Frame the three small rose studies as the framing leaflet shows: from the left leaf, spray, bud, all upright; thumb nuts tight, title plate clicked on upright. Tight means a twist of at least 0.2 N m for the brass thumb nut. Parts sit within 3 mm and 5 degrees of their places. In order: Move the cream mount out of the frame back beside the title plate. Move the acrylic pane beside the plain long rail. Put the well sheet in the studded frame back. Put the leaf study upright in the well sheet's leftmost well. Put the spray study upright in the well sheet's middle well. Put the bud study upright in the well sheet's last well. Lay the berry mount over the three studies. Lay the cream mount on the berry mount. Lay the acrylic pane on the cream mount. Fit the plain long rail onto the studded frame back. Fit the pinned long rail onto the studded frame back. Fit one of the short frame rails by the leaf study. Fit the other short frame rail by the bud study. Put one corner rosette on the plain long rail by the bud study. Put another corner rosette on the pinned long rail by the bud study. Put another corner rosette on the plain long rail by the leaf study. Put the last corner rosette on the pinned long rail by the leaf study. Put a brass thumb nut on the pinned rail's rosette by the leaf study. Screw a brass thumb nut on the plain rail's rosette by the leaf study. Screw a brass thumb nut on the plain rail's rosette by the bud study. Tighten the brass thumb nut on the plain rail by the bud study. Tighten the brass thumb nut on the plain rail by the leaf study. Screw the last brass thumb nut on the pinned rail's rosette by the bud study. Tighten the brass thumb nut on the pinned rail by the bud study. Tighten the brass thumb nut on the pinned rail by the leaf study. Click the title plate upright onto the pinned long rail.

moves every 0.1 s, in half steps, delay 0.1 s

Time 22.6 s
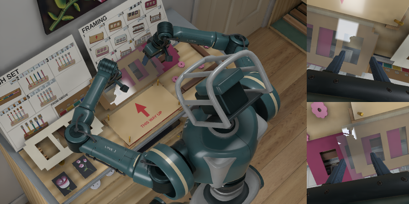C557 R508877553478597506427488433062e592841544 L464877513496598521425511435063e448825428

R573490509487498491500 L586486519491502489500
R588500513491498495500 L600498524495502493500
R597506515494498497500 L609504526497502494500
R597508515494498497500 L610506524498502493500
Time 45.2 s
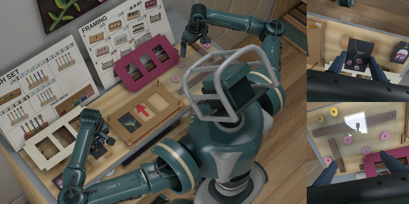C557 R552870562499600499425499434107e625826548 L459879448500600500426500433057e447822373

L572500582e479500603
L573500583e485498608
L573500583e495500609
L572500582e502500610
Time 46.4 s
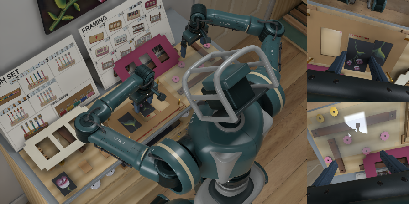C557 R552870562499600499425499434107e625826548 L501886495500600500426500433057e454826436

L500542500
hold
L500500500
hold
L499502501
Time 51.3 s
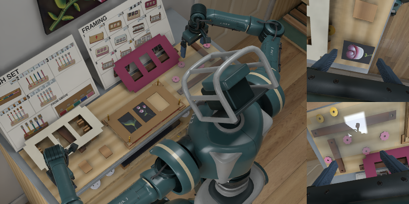C557 R552870562499600499425499434107e625827548 L427890414500600500567501426100e461824347

hold
L499518499
L497536500
L497534500
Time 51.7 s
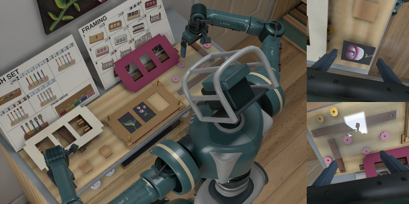C557 R552870562499600499425499434107e625827548 L427893413500600500567501426100e461824347

L499520501
L500508500500502500500
hold
hold
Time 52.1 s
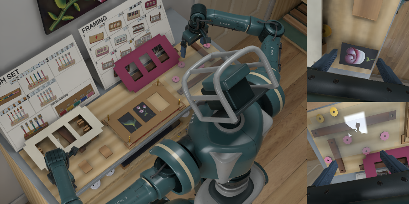C557 R552870562499600499425499434107e625827548 L427896414500600500567500426100e460825348

L500500500500500500473
hold
hold
hold
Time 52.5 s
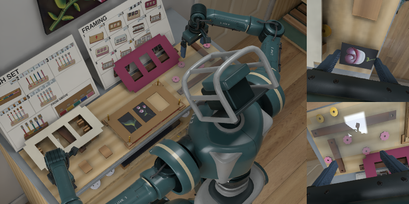C557 R552870562499600499425499434107e625827548 L427896414500600500567500426085e460825348

hold
hold
L500462500
L503426503
L518418516
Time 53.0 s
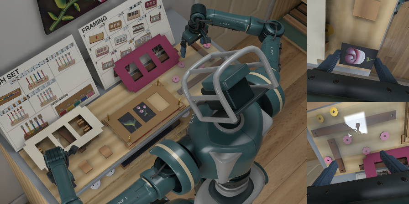C557 R552870562499600499425499434107e625827548 L427888414499600501567501426085e461824347

L536432535
L554460557
L567486572e469496543
L573500577e463494553
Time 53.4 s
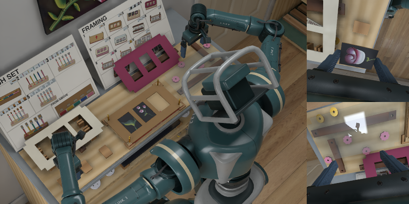C557 R552870562499600499425499434107e625826548 L437879425499600500567500426085e457823352

Re501496501 L573502577e463494561
L572500579e464498567
L573498580e464498578
L575500579
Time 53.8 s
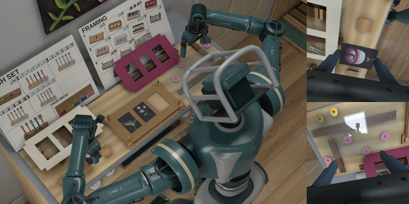C557 R552870562499600499425499434107e625826548 L453879442500600500567500426085e449822366

L573502577
L572500579
L573500580
L573500580e488496608
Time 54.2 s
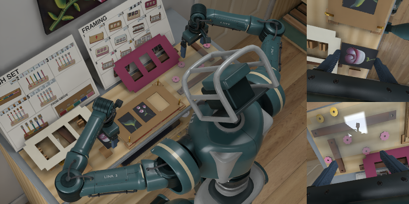C557 R552870562499600499425499434107e625826548 L469879459500600500567500426085e444823388

L573500577e498496609
L573500577e508498607
L573500577e517500610
L573498580e524498608
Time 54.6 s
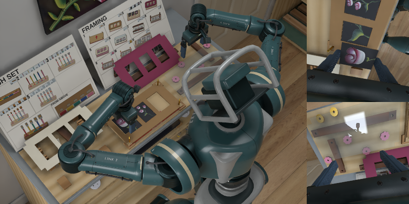C557 R552870562499600499425499434107e625826548 L485879475500600500567500426085e445822412

L573498580
L575500579
L573502577
L573500577
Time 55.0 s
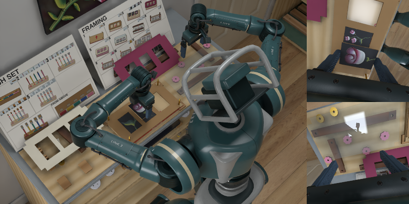C557 R552870562499600499425499434107e625826548 L501879492500600500567500426085e453823434

L572502576
L561518566
L548538552
L525556529
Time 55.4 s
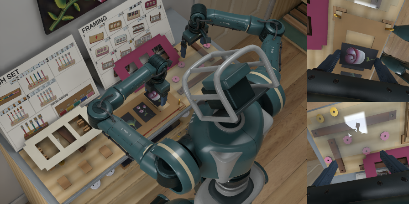C557 R552870562499600499425499434107e625826548 L515883507500600500567500426085e465825450

L506562511
L497542503
hold
hold
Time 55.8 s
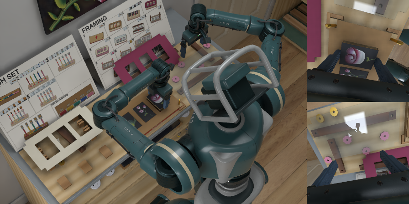C557 R552870562499600499425499434107e625826548 L516892508500600500567501426085e467829451

hold
L500510497
L501520496
L501516499
hold
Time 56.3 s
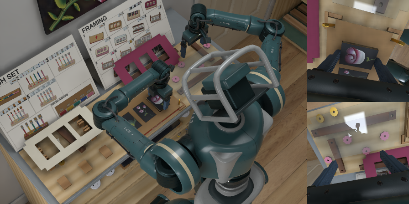C557 R552870562499600499425499434107e625826548 L516894507500600500567500426085e467831451

L500500500
hold
L500500500500500500510
L500500500500500500508
hold
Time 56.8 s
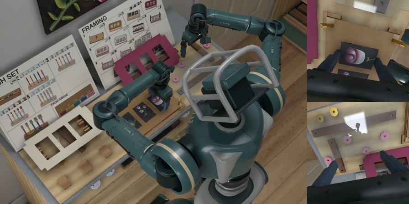C557 R552870562499600499425499434107e625826548 L516894508500600500567500426092e467831451

hold
R494502500501500501460
R462512500510500509460
R426522501519500517460 L500494500
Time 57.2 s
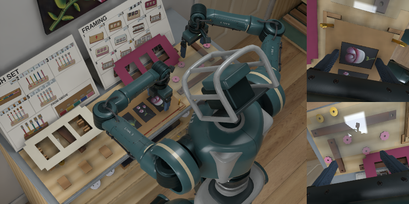C557 R551871562498600501425499434102e624826549 L516894508500600500567500426093e467831451

R408528500522500520460 L499464499
R406528499524500522460 L493432496500502500517
R408526497522500523462 L472430486500514500500
R408526497522500523500 L446446473500526500500
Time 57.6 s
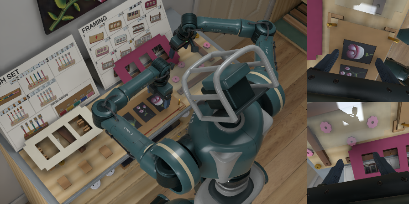C557 R531877562483597517425499434066e614830550 L515885507500600501565501424098e464825449

R405528500525500523500 L422472461500536500500
R412524501524500522500 L410490456500544500500
R446514500515500513500 L407500453499546501500
R482504499 L407500453499546501500
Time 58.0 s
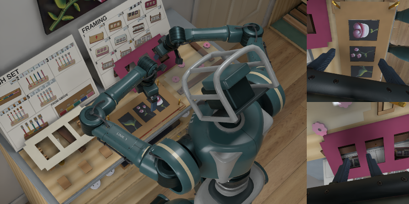C557 R513882562470590532425498434041e604834550 L498880499500600501541501409110e453823434

L406500452499546501500
L406500452500546500500
L406500452499546499500
L407500453497546500500
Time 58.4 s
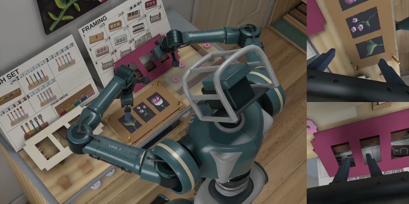C557 R512882562469589533425499434041e604834550 L477880488500600501508501400110e446823417

L406500455499546501500
L406500452500546500500
L406500452500546500500e491494435
L407500453499546501500e494494441
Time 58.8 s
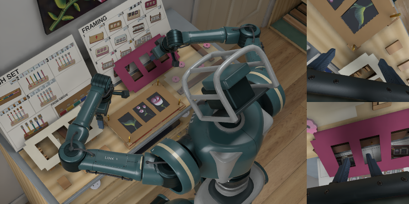C557 R512882562469589533425498434041e604834550 L457880478501600501475501403110e444823402

L406500455499546501500e498498449
L406500452500546500500e499500453
L406498452500546500500e501498460
L410502456500544503500
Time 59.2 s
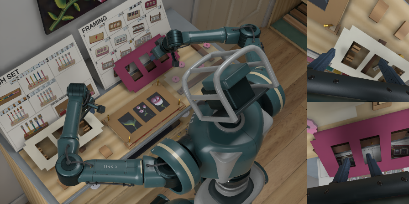C557 R512882562469589533425498434041e604834550 L437880468501600501444501417110e443822392

R500502500 L427518464500536503500
L448532474500526500500
L474526487500514500500
L493510496
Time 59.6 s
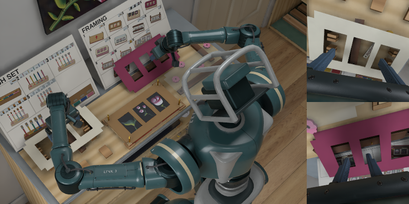C557 R512882562469589533425499434041e604834550 L422884461501600501426501433110e444824388

L500500500
hold
R499502501 L499502501
R496518504 L497520503499500501500
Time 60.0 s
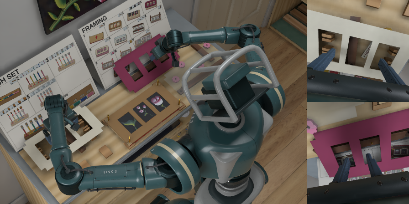C557 R512882562469589533425499434041e604834550 L422884461500600501425501433110e444824388

R493534510499500499500 L497536503
R493532510 L499534504
R495518506 L500522503
R497508500499498501500 L500510500
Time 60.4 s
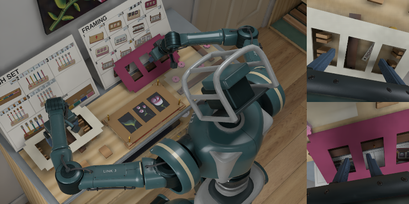C557 R511888564469589532425499434041e602837549 L422891462500600500425500434110e444827390

hold
R501500501500500500500
hold
R500500500500500500473 L500500500500498500474
hold
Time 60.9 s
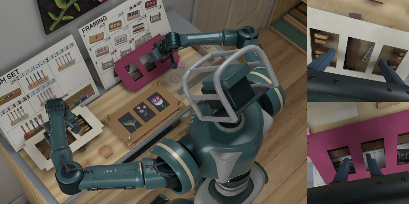C557 R511888564469590532426498433041e603837549 L422891462500600500425500433110e444827390

L500500500500500500500
hold
hold
hold
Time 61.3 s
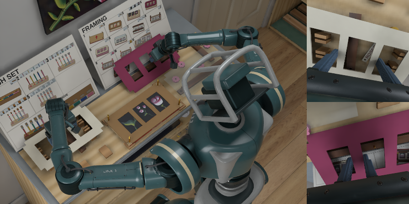C557 R511888564469590532426498433027e603837549 L422891462500600500426500433096e444827390

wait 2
R500462500
R500428497
R498416479497500497500
R499430456493500493500
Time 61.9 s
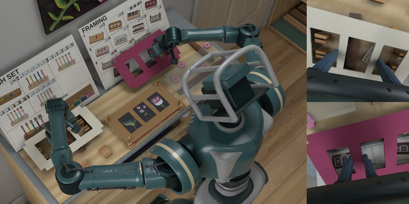C557 R511877562469590531426498433027e602832550 L422891462500600500426500433096e444827390

R497454427488500489500
R497482405485500487500
R495498395484500485500
R496500394482500484500
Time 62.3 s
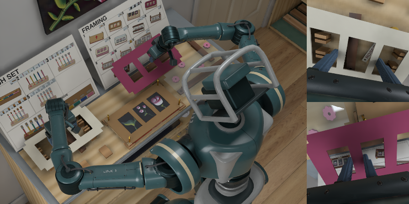C557 R510871543478595522426498433027e594829550 L422891462500600500426500433096e444827390

R496500394482500484500
R496500394482498484500
R496500394484498485500
R496502394484500485500
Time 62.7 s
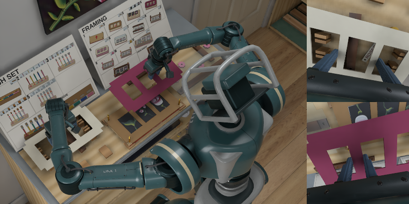C557 R509871520489599509426498433027e582829547 L422891462500600500426500433096e444827390

R497508400484500485500
R497518411482500487500
R499540442488500492500
R499556475
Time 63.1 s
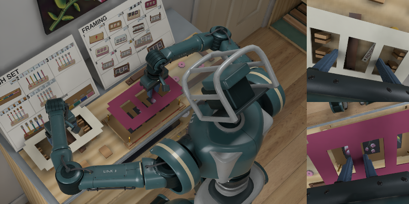C557 R509875502499600499426498433027e572833542 L422891462500600500426500433096e444827390

R500540494
hold
hold
hold
R499506501
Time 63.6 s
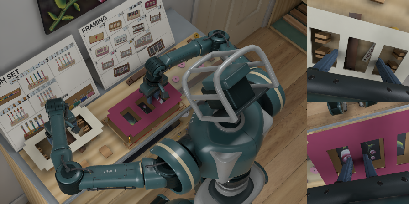C557 R509880502499600498426498433027e572835542 L422891462500600500426500433096e444827390

R496510502
R497514500
R497512500497500500500
R500512500
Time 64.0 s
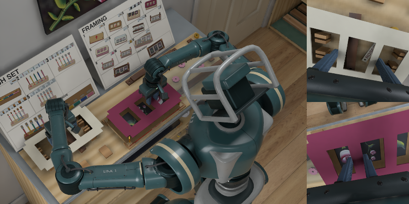C557 R508883502499600498426498433027e572837542 L422891462500600500426500433096e444827390

R500512500
hold
hold
R500500500
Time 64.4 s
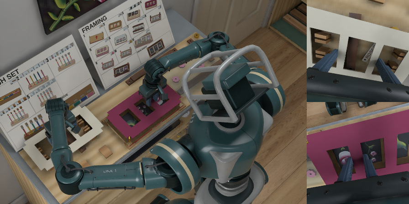C557 R508885502499600497426497433027e572838542 L422891462500600500426500433096e444827390

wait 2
R501502499501500499500
R503504500501500496500
R503504500
R503504500
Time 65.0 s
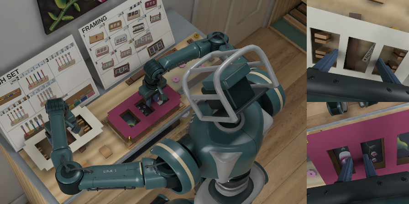C557 R508885502500600498425499433027e572838541 L422891462500600500426500433096e444827390

R501504501
R499504501
R497504503
R499504501
